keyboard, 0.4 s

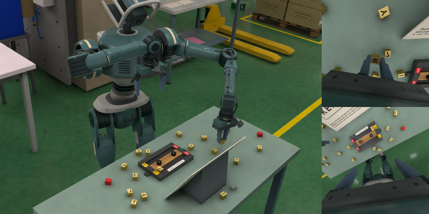R -4 794 1441, 0 100 0, -86 0 -51, 110. L 361 1093 1517, -1 100 0, -86 -1 -51, 25. Base. Camera 1163, 3 52 85, 100 -6 0

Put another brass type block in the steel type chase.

L> a86 r4 s55 e23 x9
